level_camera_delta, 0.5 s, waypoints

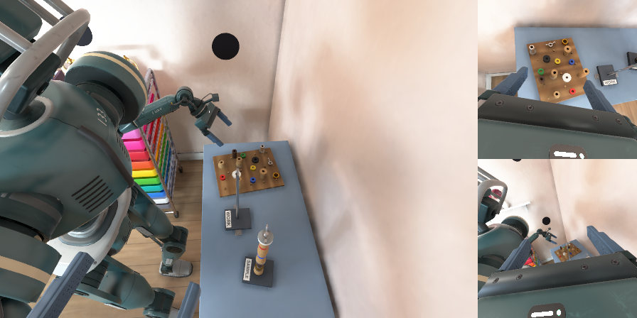R -103 268 62, 24 7 97, 97 0 -24, 110. L -56 709 715, 67 73 -17, -25 0 -97, 110. Camera 1626, 0 77 63, 100 0 0

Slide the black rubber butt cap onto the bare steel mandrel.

R500500500500501500500 L555542503500535500438
